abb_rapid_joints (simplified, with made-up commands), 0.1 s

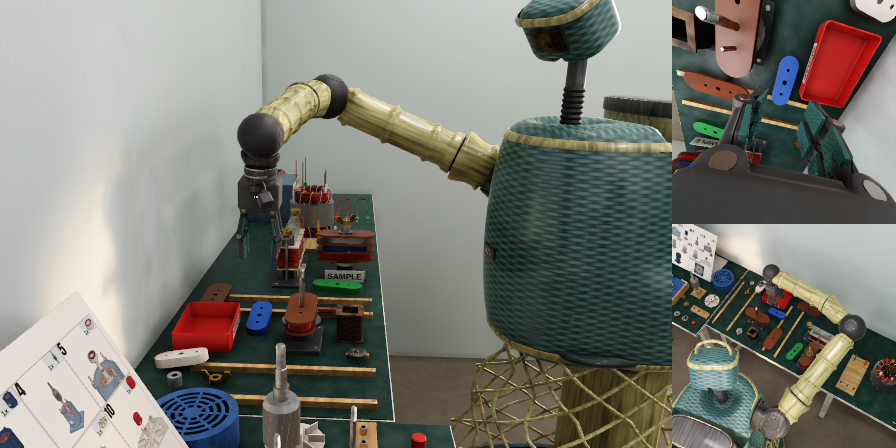R joints 114 23 76 100 108 87 -8, 699 35 171, 3 -9 -100, 99 -15 4, 50. Torso joints 470. Base. Camera 676 1158 534, -11 -96 -27, -99 11 2
MoveAbsJ [114.0,23.0,76.3,100.4,108.0,87.2,-7.7], v10, fine, tool0;
g_MoveTo 50.3;
Set_torso [469.7];
Set_base [0.0,0.0,0.0];

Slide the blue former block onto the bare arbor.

MoveAbsJ [111.9,22.5,73.9,101.8,104.8,84.7,-6.2], v300, fine, tool0;
Set_base [0.1,0.0,0.0];
